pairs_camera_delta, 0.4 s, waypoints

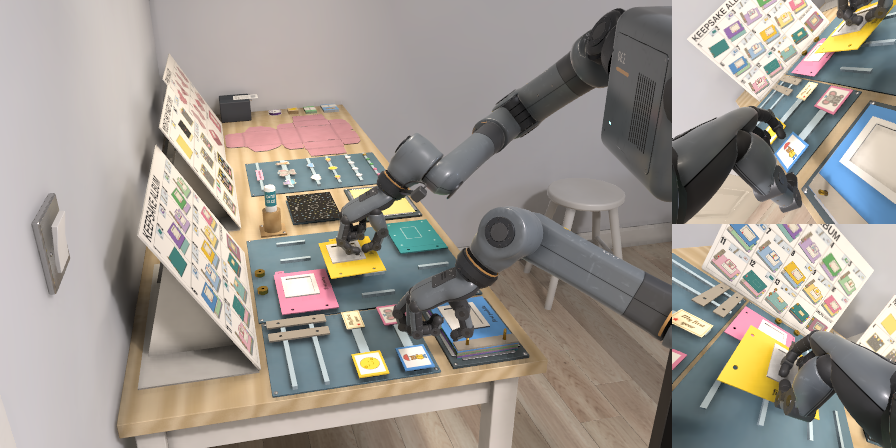R 47 56 1292, 0 91 41, -100 0 0, 0, tips 17 36 108, 25 54 110, 6 44 68, -13 41 60. L 153 179 1035, 5 91 42, 99 1 -13, 34, tips 17 -11 112, 27 -81 113, 6 -44 75, -13 -40 66. Base. Camera 649, -3 -91 -42

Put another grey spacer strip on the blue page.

R: position x=+0 y=+0 z=+0 thumb thumb_x=+3 thumb_y=+16 thumb_z=-9 index index_x=-1 index_y=-16 index_z=-11 middle middle_x=+0 middle_y=+0 middle_z=-1 ring ring_x=+0 ring_y=+0 ring_z=-1 | L: position x=-24 y=+15 z=+0 rotation rx=-1.2 ry=-21.0 rz=-9.1 grip=-1 thumb thumb_x=+0 thumb_y=+0 thumb_z=+0 index index_x=+0 index_y=+1 index_z=-1 middle middle_x=+0 middle_y=+0 middle_z=+0 ring ring_x=+0 ring_y=+0 ring_z=+0
